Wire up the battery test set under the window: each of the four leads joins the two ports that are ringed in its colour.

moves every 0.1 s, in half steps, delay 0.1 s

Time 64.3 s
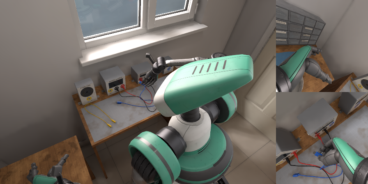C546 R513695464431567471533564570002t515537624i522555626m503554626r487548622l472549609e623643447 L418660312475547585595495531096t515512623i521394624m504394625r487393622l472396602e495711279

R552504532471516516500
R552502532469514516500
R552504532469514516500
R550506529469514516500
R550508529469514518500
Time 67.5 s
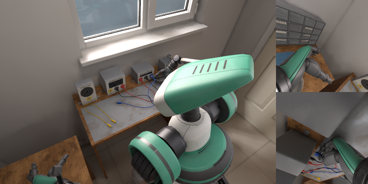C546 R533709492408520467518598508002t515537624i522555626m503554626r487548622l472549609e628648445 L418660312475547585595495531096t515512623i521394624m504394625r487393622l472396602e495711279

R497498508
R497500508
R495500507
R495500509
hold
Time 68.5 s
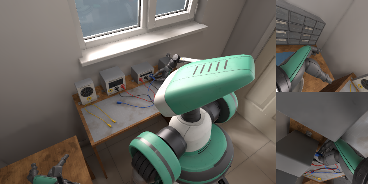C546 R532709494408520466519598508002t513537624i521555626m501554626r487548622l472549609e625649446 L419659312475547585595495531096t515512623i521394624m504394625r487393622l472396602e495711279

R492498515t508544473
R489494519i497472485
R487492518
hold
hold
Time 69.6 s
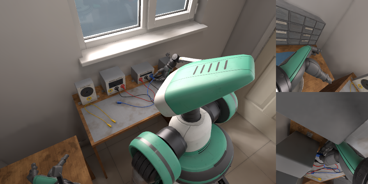C546 R532709495408521466520598507001t511540623i521555626m503557628r487549623l472549609e623649447 L419659312475547585595495531096t515512623i521394624m504394625r487393622l472396602e495711279

hold
R493490509
R490488513
R488488514
R486488516
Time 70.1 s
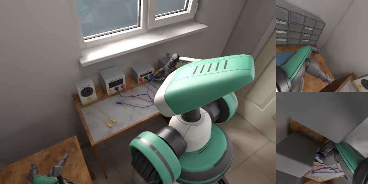C546 R532709495408521466520598507001t511540623i521555627m503557628r487549623l472549609e624649447 L419659312475547585595495531096t515512623i521394624m504394625r487393622l472396602e495711279

R486488516
hold
R488488514501504504500
hold
hold
R492492511
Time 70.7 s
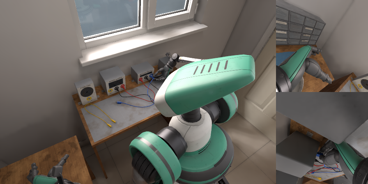C546 R531708495408521466520598506001t511540623i521556627m503557628r487549622l472549609e623649447 L419659312475546585595495531096t515512623i521394624m504394625r487393622l472396602e495711279

R500498502
R500498502
hold
hold
R497496506498500500500
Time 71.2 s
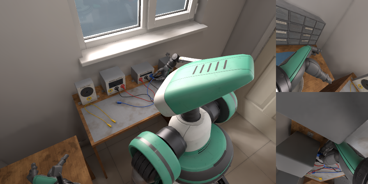C546 R531709495408520467519598506001t512540623i521556627m503556628r487549622l472549609e624649447 L419660312475547585595495531096t515512623i521394624m504394625r487393622l472396602e495711279

R495496507496502497500t511546469i497467482m502478488
R492496511t511545470i497468483
R492496513
Rt511544472
hold
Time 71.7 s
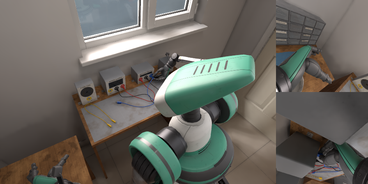C546 R531709496408521467521598504001t511540623i521555627m504557628r487549623l472549609e622649447 L419659311475546585595495531096t515512623i521394624m504394625r487393622l472396602e495711279

hold
R497496504500502502500t510540476i497472486m502481490r501499499l500501500
R502496498t507524490i499485493m501490494r500504499l500506500
R503498496t504502500i499500498m502501497r501508499l500511500
R500498498t503494501i500505499m503505498r501509500l500510500
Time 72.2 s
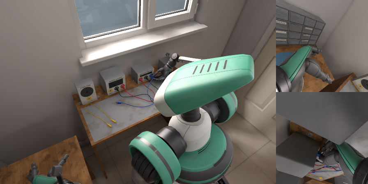C546 R531708495408520467520598504002t512539623i522556627m502557628r487551622l472553609e623649447 L418660312475547585595495531096t515512623i521394624m504394625r487393622l472396602e495711279

Rt503493501i499505499m501504498r500509500
Rt503493501i499504499m501503498r500505500l500505500
Rt501497500i499501499m500501499
hold
R502500498t499501500i500499501m500499501
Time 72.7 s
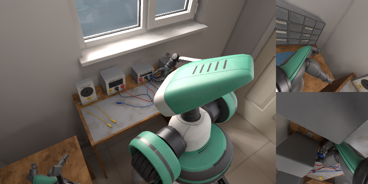C546 R531708495408520467520598504015t516532624i521561625m504562625r488561622l472563609e623649447 L418660312475547585595495531096t515512623i521394624m504394625r487393622l472396602e495711279

hold
hold
hold
hold
R520490501t500498500i500502500m500502500r500502500l500502500
R540480500502498498500
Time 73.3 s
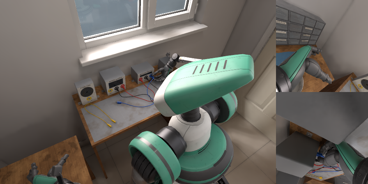C546 R532708495408520467520598504013t515533624i521561626m504561626r488561622l472564609e624649447 L418660312475547585595495531096t515512623i521394624m504394625r487393622l472396602e495711279

R538464491513494494500
R517454476524488489500
R491458464528484486500
R470472457529484484500
R456484455529484484500
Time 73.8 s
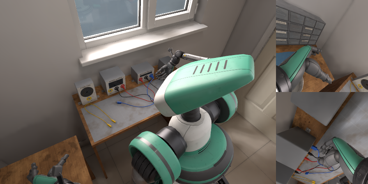C546 R536700489413534464528593523017t515531624i521563626m504563626r488563622l472566609e632646442 L419659312475547585595495531096t515512623i521394624m504394625r487393622l472396602e495711279

R454492455528484486500
R452496455528484486500e484486510
R452496455528484486500e474484514
R450496457528486486500
R450498455529486484500
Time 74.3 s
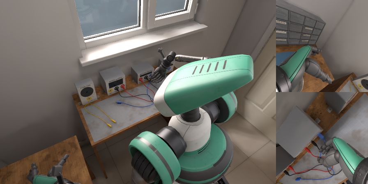C546 R524699477425556464535579551017t515531624i521563626m504563626r488563622l472566609e629643444 L418660312475547585595495531096t515512623i521394624m504394625r487393622l472396602e495711279

R452496455531484484500
R452496455530484486500
R450498455528484486500
R450498455528484486500e439478518
R452498455528486486500
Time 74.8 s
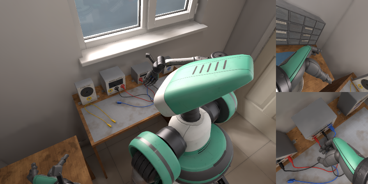C546 R510699465441576474535554577017t515531624i521563626m504563626r488563622l472566609e614638450 L419660312475547585595495531096t515512623i521394624m504394625r487393622l472396602e495711279

R452496455528486486500
R452498455529486484500
R450498455531484484500
R450498453530484486500
R450500453528484486500e410478493
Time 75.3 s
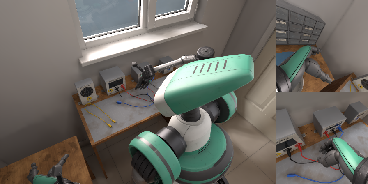C546 R498699454454588488530529591017t515531624i521563626m504563626r488563622l472566609e597634452 L418660312475547585595495531096t515512623i521394624m504394625r487393622l472396602e495711279

R452500453529486484500
R452500453529486484500
R450500455528484486500
R452500453528484486500
R452502453530484486500
